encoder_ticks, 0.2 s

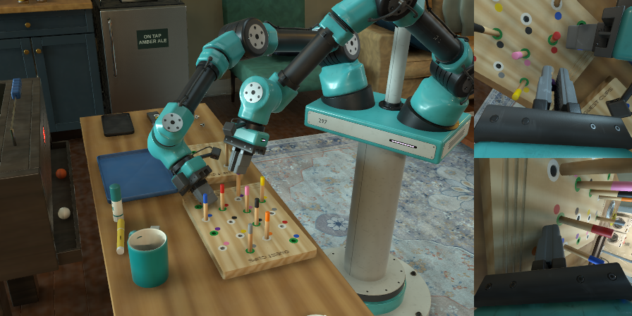R joints 2 71 49 34 65 -18, 794 -116 35, 0 77 -63, 0 63 77, 0. L joints -26 58 94 -69 28 -101, 729 -77 112, 43 -3 -90, -7 -100 0, 9. Camera 1605 619 709, -70 -56 -45, -62 78 0
2068,2856,2607,2437,2790,1846,0,1755,2710,3116,1268,2369,904,9

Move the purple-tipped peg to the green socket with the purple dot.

2068,2863,2607,2428,2781,1845,0,1755,2711,3109,1280,2372,889,0
